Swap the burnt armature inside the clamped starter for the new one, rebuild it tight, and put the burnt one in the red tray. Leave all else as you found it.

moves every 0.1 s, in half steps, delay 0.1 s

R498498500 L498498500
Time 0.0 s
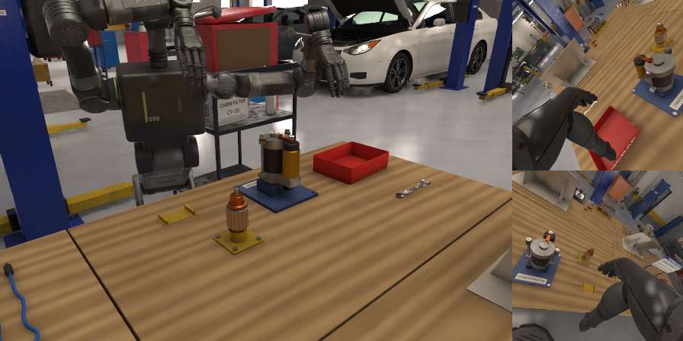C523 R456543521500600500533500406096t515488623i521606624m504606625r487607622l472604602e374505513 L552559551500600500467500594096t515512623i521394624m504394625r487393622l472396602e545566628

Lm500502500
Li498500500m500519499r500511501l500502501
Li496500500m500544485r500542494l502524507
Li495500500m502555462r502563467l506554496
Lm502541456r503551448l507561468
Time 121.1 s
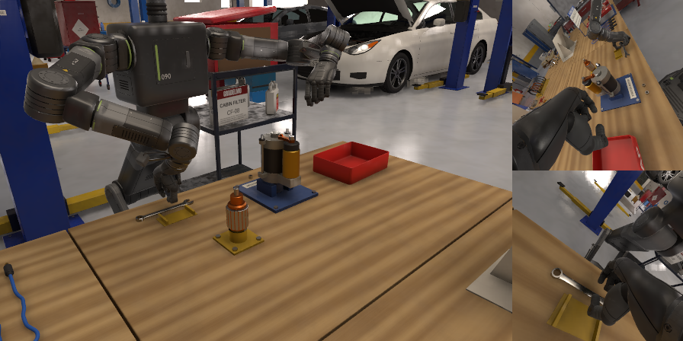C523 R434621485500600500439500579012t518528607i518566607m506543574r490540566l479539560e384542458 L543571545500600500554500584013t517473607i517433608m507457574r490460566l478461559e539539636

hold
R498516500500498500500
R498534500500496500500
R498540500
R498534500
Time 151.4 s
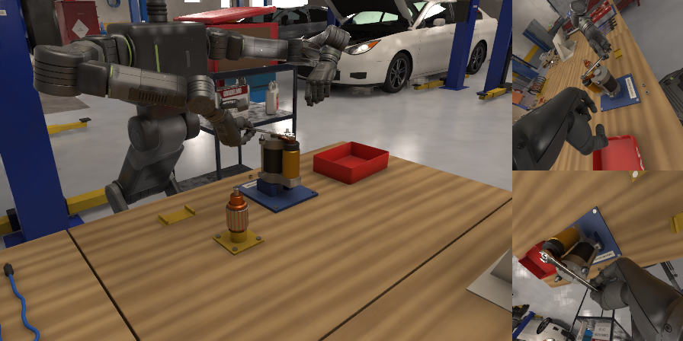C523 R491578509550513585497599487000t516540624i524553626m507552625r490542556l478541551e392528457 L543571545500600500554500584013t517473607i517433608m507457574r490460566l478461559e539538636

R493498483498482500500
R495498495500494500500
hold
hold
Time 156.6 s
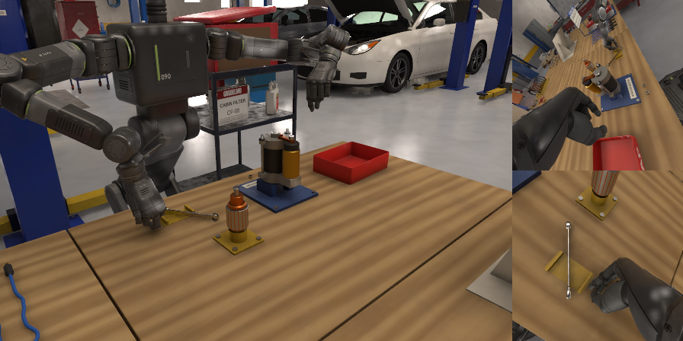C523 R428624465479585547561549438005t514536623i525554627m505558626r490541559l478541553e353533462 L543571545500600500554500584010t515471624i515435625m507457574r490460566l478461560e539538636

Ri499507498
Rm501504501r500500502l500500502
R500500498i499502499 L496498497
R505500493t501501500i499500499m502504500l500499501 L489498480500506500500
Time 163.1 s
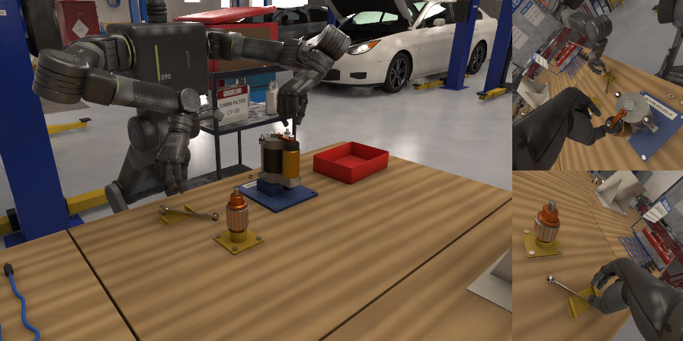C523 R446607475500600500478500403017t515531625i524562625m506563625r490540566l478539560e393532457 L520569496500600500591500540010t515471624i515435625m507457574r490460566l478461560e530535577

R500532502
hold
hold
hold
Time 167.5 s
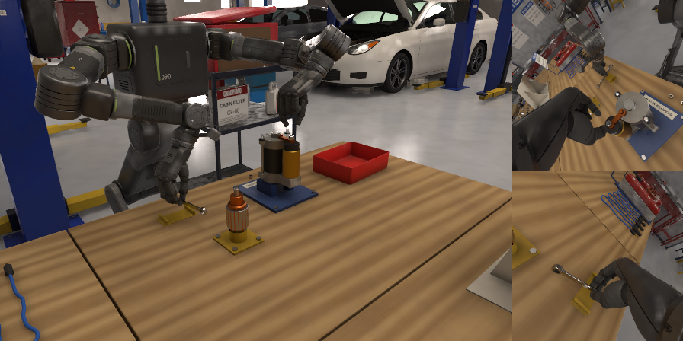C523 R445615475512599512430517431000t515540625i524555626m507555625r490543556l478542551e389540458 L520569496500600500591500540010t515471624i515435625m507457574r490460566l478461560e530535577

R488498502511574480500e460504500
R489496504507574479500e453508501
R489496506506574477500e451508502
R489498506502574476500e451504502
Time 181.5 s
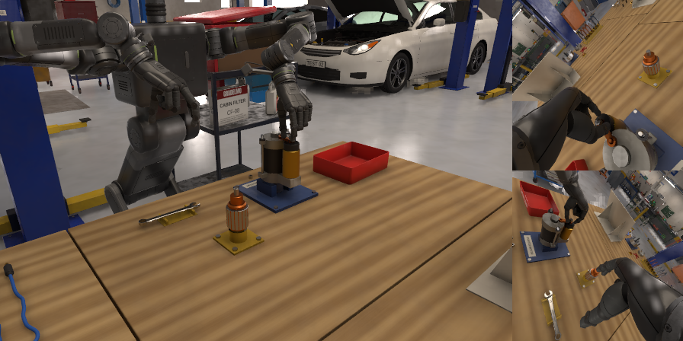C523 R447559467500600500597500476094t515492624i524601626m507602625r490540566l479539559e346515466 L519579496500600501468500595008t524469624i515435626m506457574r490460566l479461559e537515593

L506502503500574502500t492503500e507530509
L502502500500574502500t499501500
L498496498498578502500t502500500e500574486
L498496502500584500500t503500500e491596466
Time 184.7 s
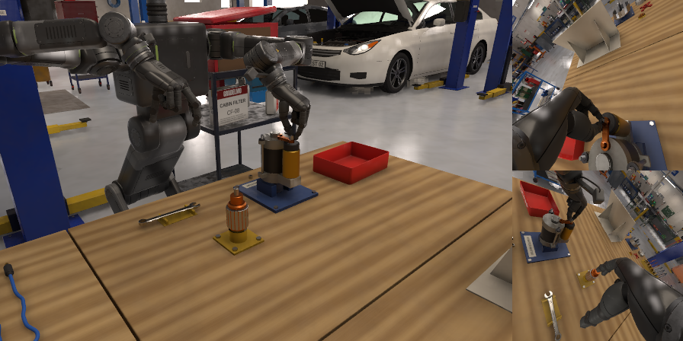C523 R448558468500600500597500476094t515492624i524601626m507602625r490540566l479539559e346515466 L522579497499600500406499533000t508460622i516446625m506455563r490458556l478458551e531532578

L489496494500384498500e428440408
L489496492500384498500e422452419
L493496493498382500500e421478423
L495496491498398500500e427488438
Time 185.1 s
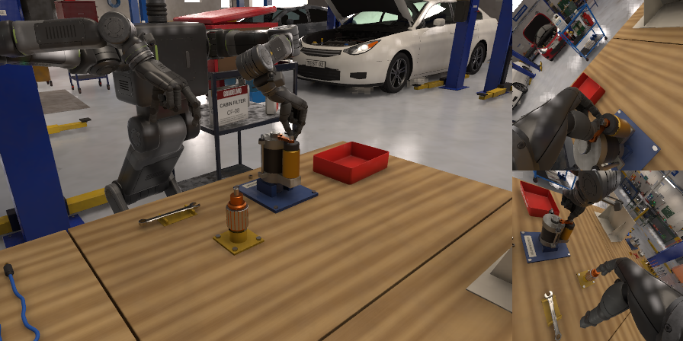C523 R448558468500600500597500476094t515492624i524601626m507602625r490540566l479539559e346514466 L521579498500600501412500452000t508454620i516447625m506455563r490457556l478458551e517522560

L497496491498440500500t508504502i501505498m500500502r500502502l501501502e453494462
L499496492498476498500t506514504i499495500m500501504r500501503l501502505e476496484
Lt505520505i499490500m500501510r500502508l501503506e489498492
L501500494t506522506i499490500r500502507l500501506
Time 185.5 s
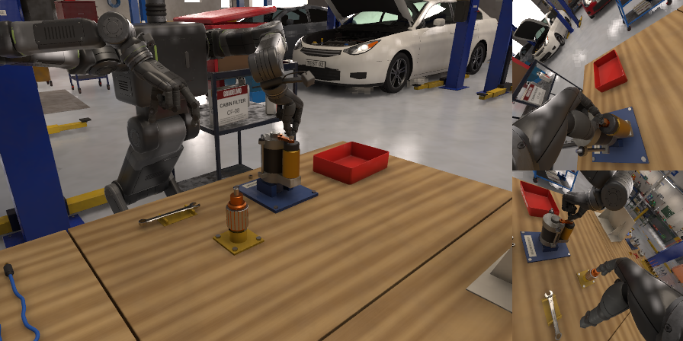C523 R447558468500600500597500476094t515492624i524601626m507602625r490540566l479539559e346515466 L520578497500600501445500417000t508451619i516444625m506456565r490458558l479459553e508521553

Lt508522505r500501505
Lt506510502i500497500m500500502l500500502
Lt502501500i500500501m500500501r500500501l500500501
Lt500496500i500501500r500500501
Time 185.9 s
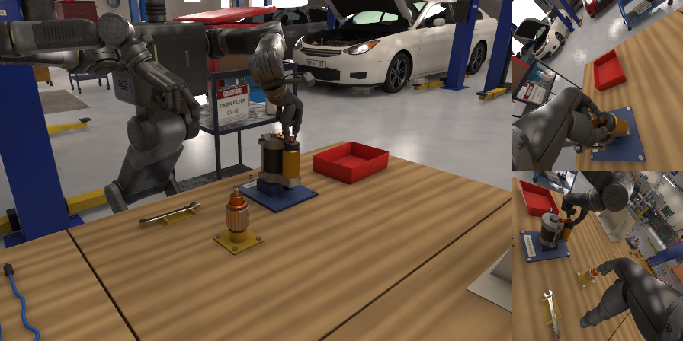C523 R448559467500600500597500476094t515492624i524601626m507602625r490540566l479539559e346514466 L520579496500600501445500416015t515475625i515435625m506456573r490460565l478461559e507521552

L499494506
hold
L499496504
hold
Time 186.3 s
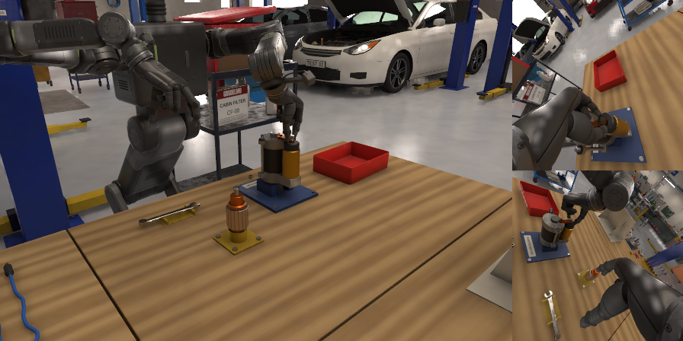C523 R448559467500600500597500476094t515492624i524601626m507602625r490540566l479539559e346514466 L520578497500600500445500416010t516471625i515436625m507456574r490460566l478461559e507521552

hold
L501498504500546500500e529496523
L501498504500594500500e553472547
Re498498502 L501498504500614500500
L499498504500616500500
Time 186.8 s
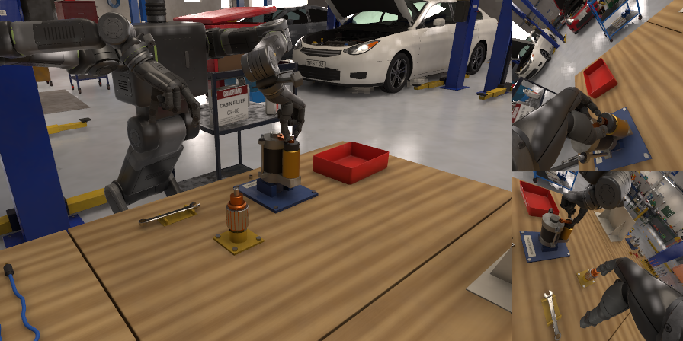C523 R448559467500600500597500476094t515492624i524601626m507602625r490540566l479539559e346515466 L520579496500600500421500438010t516471625i515436625m507456574r490460566l478461559e513518557

L497498504500616502500
L497498504500616502500
L500498502500614502500
L499498504500614500500e551500589
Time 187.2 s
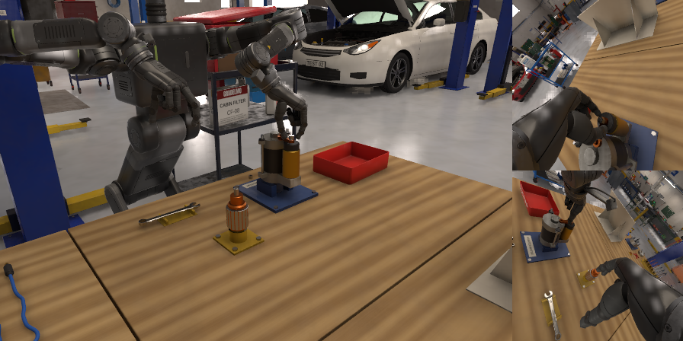C523 R448559468500600500597500476094t515492624i524601626m507602625r490540566l479539559e346514466 L520579497500600500402500518010t516471625i515436625m507456574r490460566l478461559e526513573

L499498504500614500500
L499498504498614502500t499500500e536510581
L500498502498600502500
L502498502498586502500
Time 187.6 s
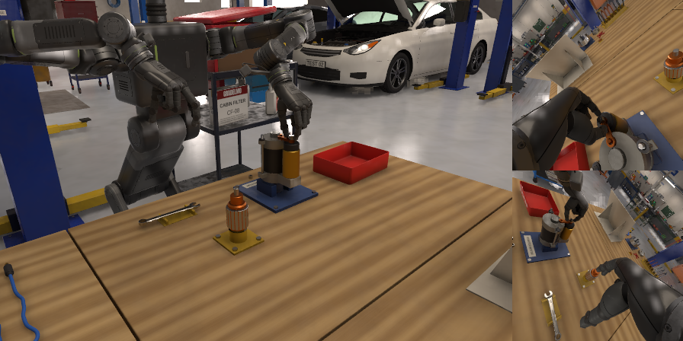C523 R448559467500600500597500476094t515492624i524601626m507602625r490540566l479539559e346514466 L520578497500600501447499585010t516471625i515436625m507456574r490460566l478461559e535514590

L502500502500578502500
L502500502500576500500
L500498500498574500500
L500498502498576500500e503560494
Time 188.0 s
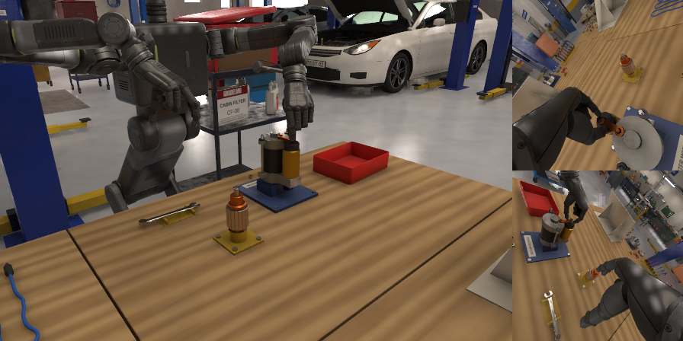C523 R448559467500600500597500476094t515492624i524601626m507602625r490540566l479539559e346514466 L520579497500600501503499600010t515471625i515436625m507456574r490460566l478461559e538518596

L502498502500582500500e496582477
L502498502500590500500e483590453
L500500502500596500500e471570431
L499500504500606500500
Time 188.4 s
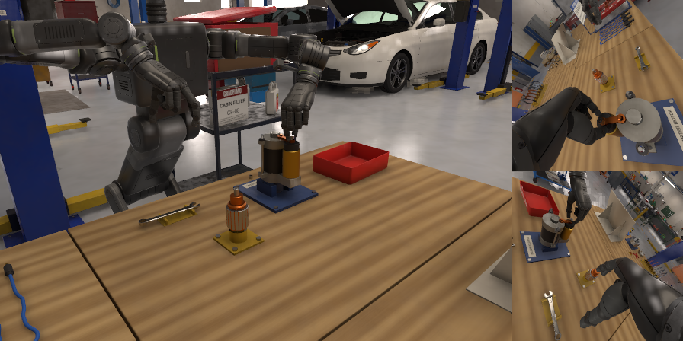C523 R448559468500600500597500476094t515492624i524601626m507602625r490540566l479539559e346514466 L520578497500600500558500582010t515471625i515436625m507456574r490460566l478461559e537533591

L497498504500610500500t500494500i500504501
L498496502498608498500
L500496502498594498500t500494500i500505500
L500496502500558498500i501508500
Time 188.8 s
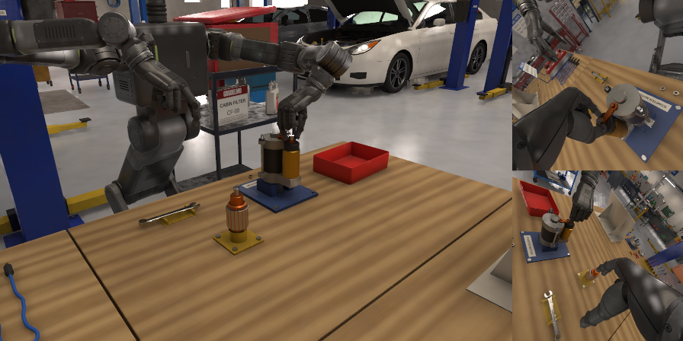C523 R448559467500600500597500476094t515492624i524601626m507602625r490540566l479539559e346514466 L520579497499600500598501519005t515467625i515438626m507456574r490460566l478461559e526536571

L499496504t500499499
Lt500496499
L503496505501490496500t501489497i501507497r500500499
L504498503500456498500t502484496i502512495m500500497r500500497l501500498e539508549
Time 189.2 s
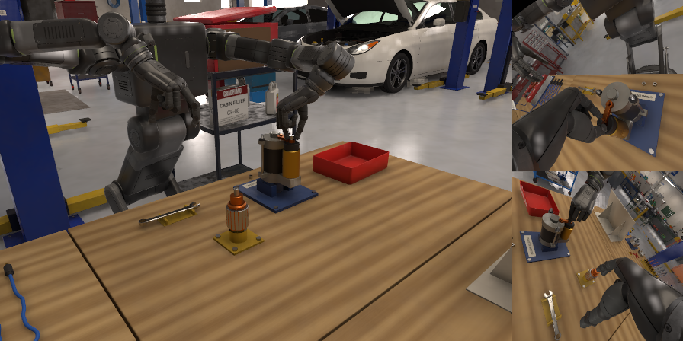C523 R448559467500600500597500476094t515492624i524601626m507602625r490540566l479539559e346514466 L520579497499600500600501493004t515469625i516442627m507456574r490460566l478461559e520534563

L502498502500420498500t502488497i502510496
L501496504500398500500i502511496m500500497r500500497l501499497
L501496504498388500500t501488496i502514495m500500497r500500497e561512613
L499496504498390500500t502487496i502515494m500500497l501500498
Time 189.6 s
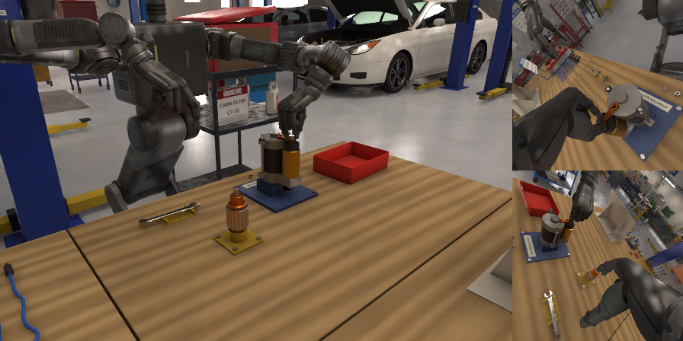C523 R448559467500600500597500476094t515492624i524601626m507602625r490540566l479539559e346514466 L520579497501600501592499540002t515465625i516442626m507456571r490460563l479460557e530537578

L499496504498398502500t502486495i502517493m500500497r500500497l500500498
L500496502498406502500i502518493m500500497l500500498
L500496502498410500500i503517494m500500497r500499497l500500498
L499496504498412500500m500500497r500499497l500499498
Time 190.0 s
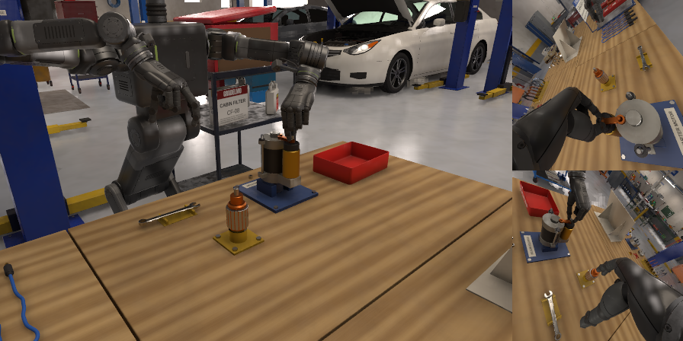C523 R448559467500600500597500476094t515492624i524601626m507602625r490540566l479539559e346514467 L520579497500600501541499591001t515465624i516442626m507456567r490460560l479460554e538536594

L499496504498412500500m500500497l500499498
L499496504500412498500
L500496502500410498500m500499498r499499499l500499499
L500496502500400498500
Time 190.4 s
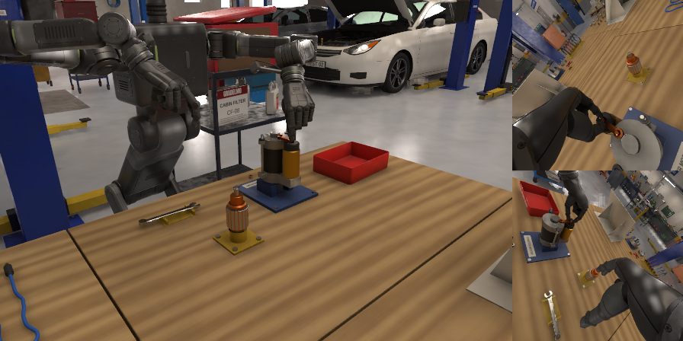C523 R448559467500600500597500476094t515492624i524601626m507602625r490540566l479539559e346514466 L520579497500600501478499598000t513464624i517441626m507456564r490459557l478459552e539531596

L499496504500390498500t507487496
L497496504500386498500
L496496501500382498500t512488497r500499499
L492496499500382498500t505487496i501515494e443490400
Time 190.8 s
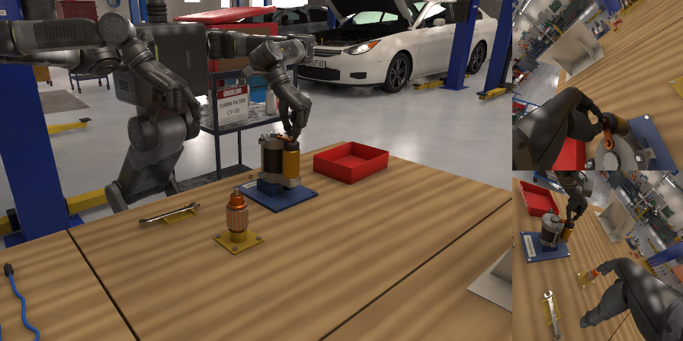C523 R448559467500600500597500476094t515492624i524601626m507602625r490540566l479539559e346514466 L521579497499600501417499556000t511462623i518443626m507455562r490458556l478458551e534531583

L494496497500386498500e439456409
L496496497500386498500e431438410
L498496498500382498500e426448419
L498494498500382498500e423478425
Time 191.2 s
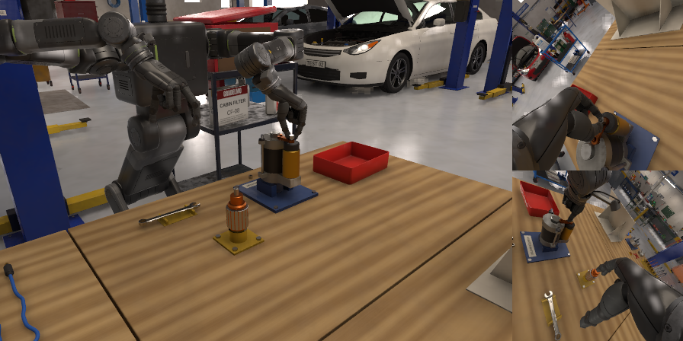C523 R448558468500600500597500476094t515492624i524601626m507602625r490540566l479539559e346514467 L520579497499600500403499476000t509462623i516443626m507455562r490457556l478458551e522524565

L500494498500392498500t505491497i502511496e425488435
L500494498500430498500t502497499i501504499
L502494498498470498500t500501500i500499500e475492482
Lt501502500
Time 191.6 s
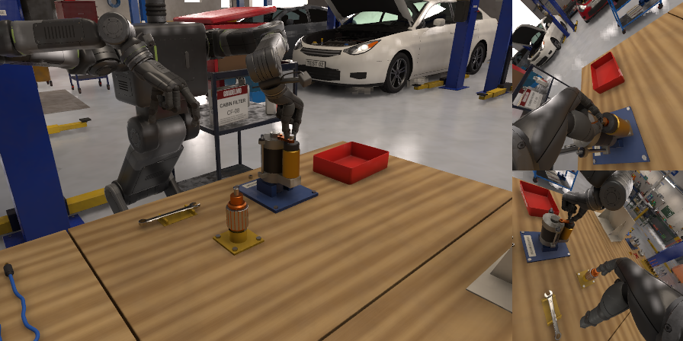C523 R447559467500600500597500476094t515492624i524601626m507602625r490540566l479539559e346514466 L520579497500600501443500418000t509462623i516442626m507455562r490457556l478458551e508521553

L502496502498506500500t501503500i499499499
L502496502500546500500t502502500i500499499e527494522
L502496502500590500500t502506500i499495499m500500502r500501501l500501501e550476544
L502496502500612500500t505508501i499494500r500501502l500500503
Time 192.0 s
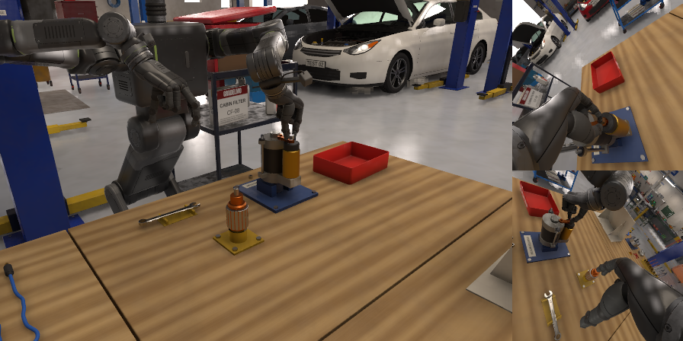C523 R448559467500600500597500476094t515492624i524601626m507602625r490540566l479539559e346514466 L520578497500600500435500424002t508465623i516440626m507455562r490457556l478458551e510520554

L499496504500616500500t505506501i499495500m500501507r500502506l501502505e558458570
L497498504500616500500t504502501i500498500m500503506r500501504l500501503
L497498504500616500500m500501507l501502504
L497500504500614502500i500501500m499500505r500500502
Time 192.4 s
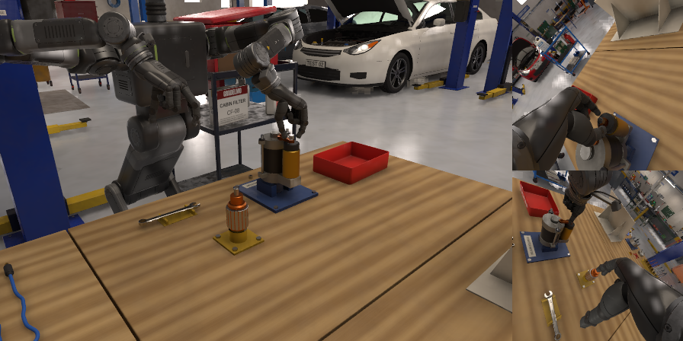C523 R448558467500600500597500476094t515492624i524601626m507602625r490540566l479539559e346513466 L521578496500600500400500497011t514472624i515434625m507457568r490459561l478460555e522512568

L499498504500616502500t501500500i500501500l501501503
L499496504500616502500m500500502r500500502e545508588
L499496504498612502500r500500502l500500502
L502498502498600502500r500500502
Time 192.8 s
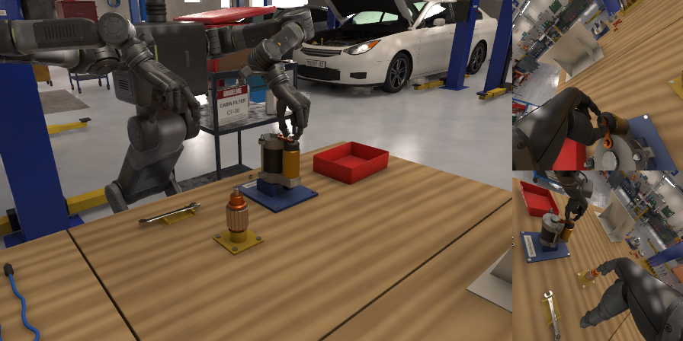C523 R448559467500600500597500476094t515492624i524601626m507602625r490540566l479539559e346514466 L520578497500600501431499572010t515471624i515434625m506457573r490459563l479461559e534513586

L502498502498584500500m500499501r500500502e514512539
L502498500500576500500r500500502
L500496500500574502500
L500498500498574502500
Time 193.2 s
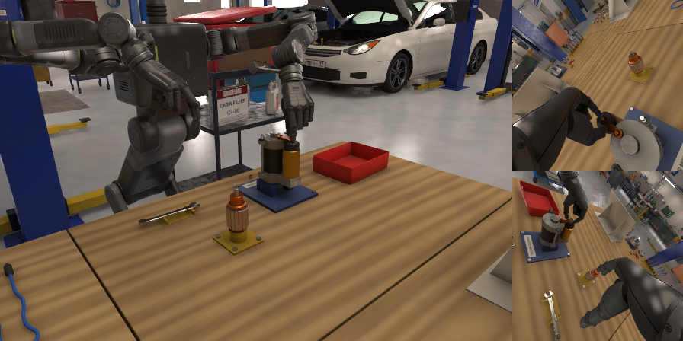C523 R448559467500600500597500476094t515492624i524601626m507602625r490540566l479539559e346515466 L520578497501600501489499599011t515471624i515435625m507456574r490460565l478461560e538516596

L502498502498576500500e504566490
L501498504500582500500e496586475
L499498504500590500500e483594451
L499502504500598500500
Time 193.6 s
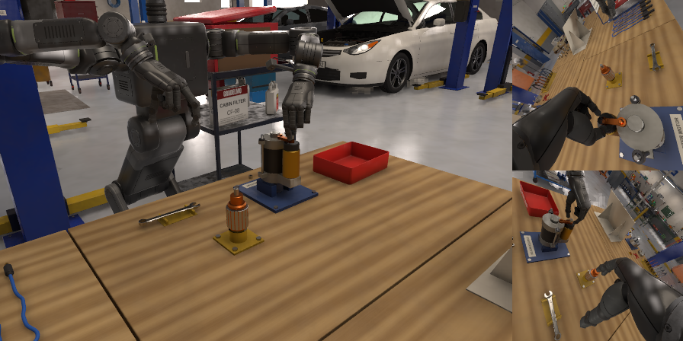C523 R448558467500600500597500476094t515492624i524601626m507602625r490540566l479539559e346514467 L520578497500600500543499590011t515471624i515435625m507456574r490460566l478461560e538528594

L500500502500606500500
L500496502498610500500t500496500i500504500
L498498502498608500500
L500496502500594498500t500496500i500505500
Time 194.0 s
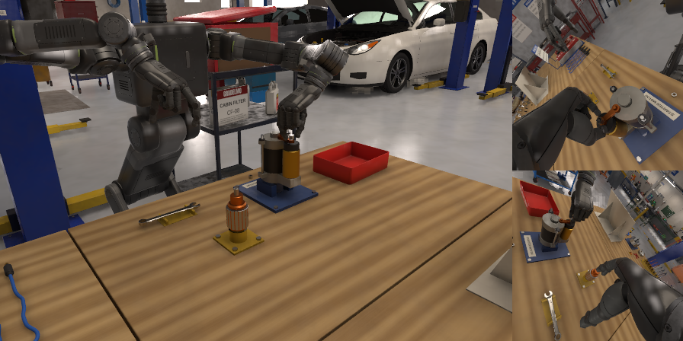C523 R448559467500600500597500476094t515492624i524601626m507602625r490540566l479539559e346514466 L520578497499600500593500537010t515471624i515435625m507456574r490460566l478461560e530536577

L499496504500558498500t500496500i500505500
Lt500496500i501505500
Lt500501500i501505500
Lt500499500i500501500
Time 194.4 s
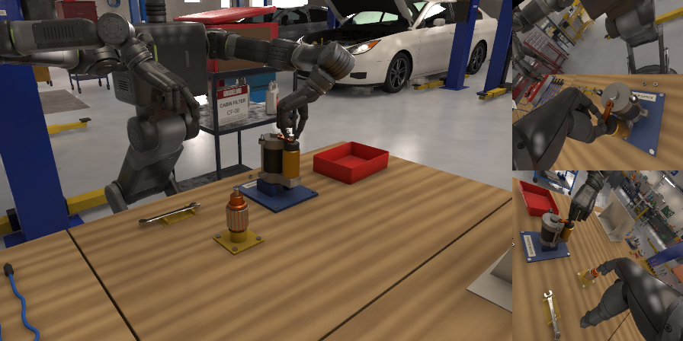C523 R448559467500600500597500476094t515492624i524601626m507602625r490540566l479539559e346514466 L520578496499600500600501493004t515467625i516441626m507456574r490460566l478461560e520533563

L500498502500500498500t501493498i501507498m500500499r500500499l501500499
Lt501487496i502512495m500500497r500500497l501500497
L502498502500476498500t501485495i502515494
L502498502500436498500m500500497r500500497l501500497
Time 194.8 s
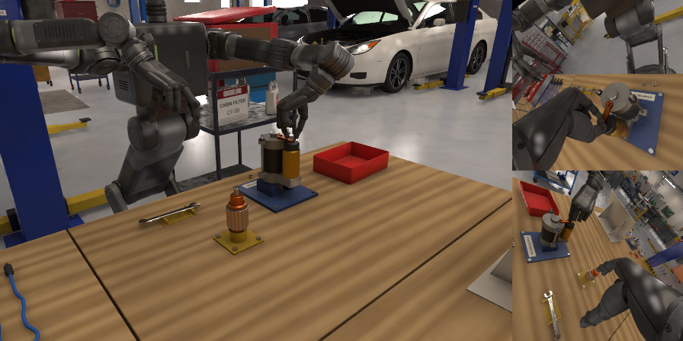C523 R448559467500600500597500476094t515492624i524601626m507602625r490540566l479539559e346514466 L520578497500600500600500493002t515466624i516442626m507456573r490460565l479461559e519533563

L501498504500406500500m500500497r500500497l501500497e571524604
L501496504498392500500m500500497
L501496504498388500500m500500497r500500497l500500498
L502496502498396502500t503487496m500500497l500500498e539494589
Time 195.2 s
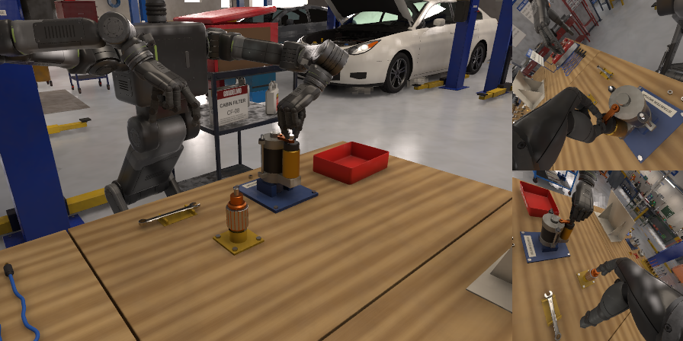C523 R448558468500600500597500476094t515492624i524601626m507602625r490540566l479539559e346514466 L520578497501600501591499541001t514465624i516443625m507456570r490460561l479461555e532537581

L502496502498402502500m500500497r500499497l500500498
L501496504498408500500
L501496504498412500500m500500497r500499498l500499498
L501496504498412500500e505482517
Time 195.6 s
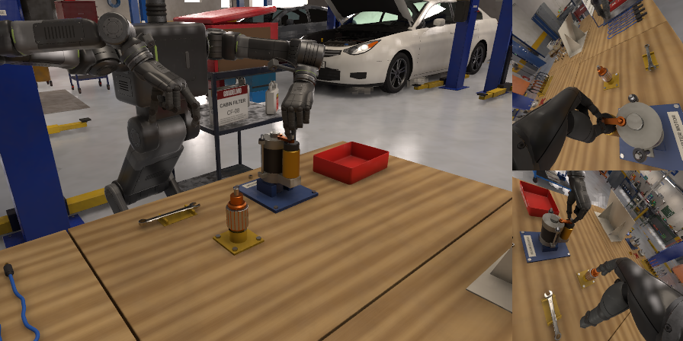C523 R448559467500600500597500476094t515492624i524601626m507602625r490540566l479539559e346514466 L520578496500600501533499594001t514465624i516442625m507456566r490459558l479461553e538535595

L501498504498410500500
R499498504 L501498504500408500500m500499498r499499499l500499499
L501496504500400500500
L501498504500390498500
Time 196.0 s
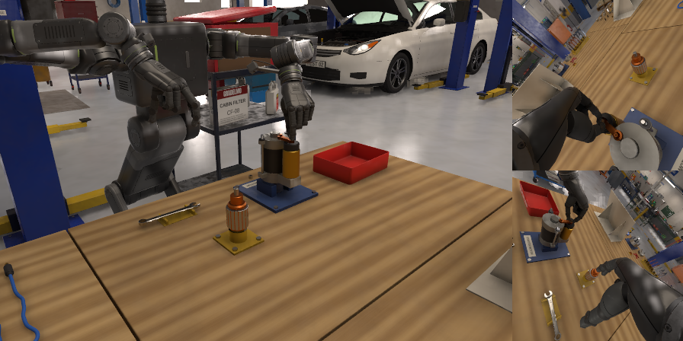C523 R448559467500600500597500476094t515492624i524601626m507602625r490540566l479539559e346514466 L520578496499600500470500596001t514464624i516442625m507455564r490459557l478460551e538532595

L501498504500384498500e467492416
L501496504502382498500
L499496506502384498500e450496407
L499498506502384498500e443472410
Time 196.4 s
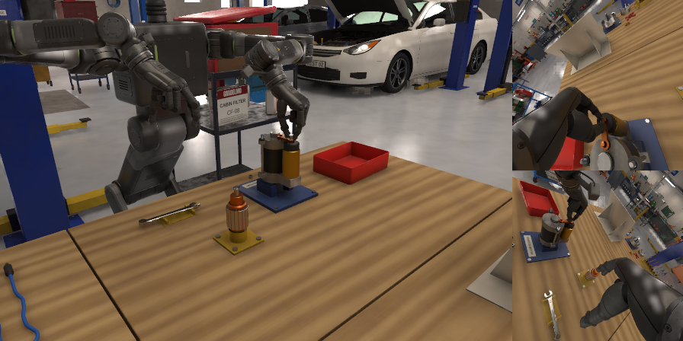C523 R448559467500600500597500476094t515492624i524601626m507602625r490540566l479539559e346514466 L520578496499600500410499544001t515465624i516442625m507455563r490458556l478459551e532531580

L499498506502384498500e435446411
L499498506502384498500e428438418
L499496504500384498500e425466423
L499496504500386500500i502514495r500499499l500499500e426488432
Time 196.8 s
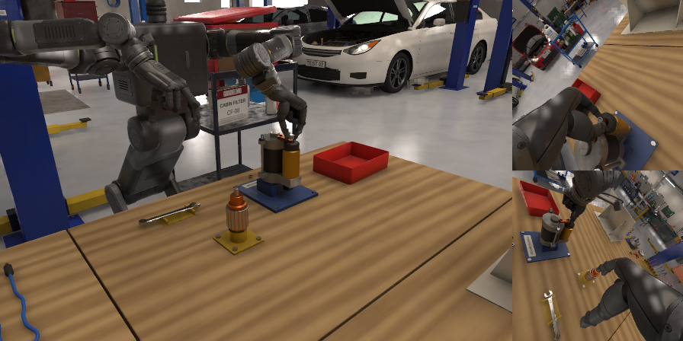C523 R448559467500600500597500476094t515492624i524601626m507602625r490540566l479539559e346514466 L520578497499600501407500463001t516465624i516442625m507455563r490458556l478459551e519522562

L499496504500412500500t500494498i501507498r500499500e439496450
L499496504498456500500t500499500i500499500r500501500l500501500
Lt500501500i500499500r500501500l500501500
L499498504t500501500i500499500
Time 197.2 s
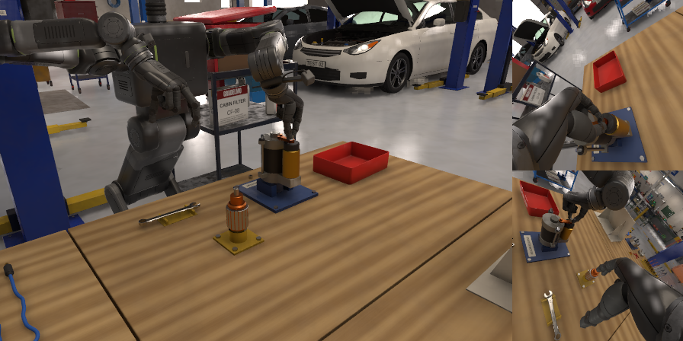C523 R448558467500600500597500476094t515492624i524601626m507602625r490540566l479539559e346513466 L520578496500600500445500416003t516466624i516441626m507455563r490458556l478459551e508520553

L501498504500530500500t500502500i500498500
L502498502500576500500t500503500i499497500
L502498502500606500500t499504500i499495500m500500502r500501504l501501503
L500496502500614500500m500502507e553458561
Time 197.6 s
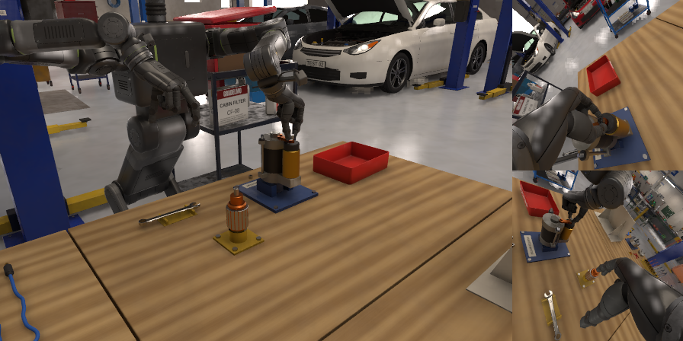C523 R448559467500600500597500476094t515492624i524601626m507602625r490540566l479539559e346514466 L520578497500600500426500432006t516468624i516439626m507455563r490458556l478459551e512518556

L499498504500614500500m500503507r500501507l501501506
L499498504500616500500m499500505
L497498504500614502500m499499504r500501503
L500496502500614502500m500499505r500500502l500500502
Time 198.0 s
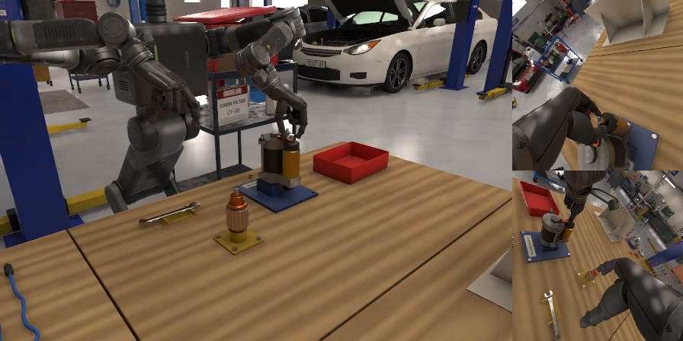C523 R448559467500600500597500476094t515492624i524601626m507602625r490540566l479539559e346514466 L520578497500600500400500509010t515471624i515435626m507457569r490460563l478461557e524512571

L500498502498614500500m500501503r500500502
L499498504498614500500m500500502l500500502e541514585
L499498504500606502500l501500501
L502496502500590502500r500500501
